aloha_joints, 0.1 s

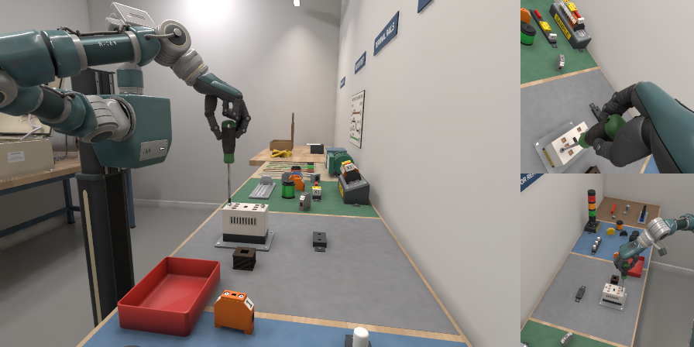R joints 123 70 -94 128 97 -65 25, 431 -134 265, 9 5 -100, 79 61 10, 24, tips 15 26 124, 23 64 124, 6 67 125, -10 43 56, -22 42 51. Torso joints 595. Base. Camera 713 -770 302, -30 94 -19, 95 30 0
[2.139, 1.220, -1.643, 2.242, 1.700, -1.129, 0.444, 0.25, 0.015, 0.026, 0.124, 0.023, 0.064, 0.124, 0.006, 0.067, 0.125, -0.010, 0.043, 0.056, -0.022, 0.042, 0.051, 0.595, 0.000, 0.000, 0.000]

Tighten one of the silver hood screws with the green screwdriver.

[2.224, 1.110, -1.699, 2.343, 1.445, -1.332, 1.059, 0.10, 0.016, 0.050, 0.116, 0.023, 0.055, 0.122, 0.006, 0.053, 0.120, -0.011, 0.043, 0.056, -0.021, 0.042, 0.051, 0.595, 0.000, 0.000, 0.000]
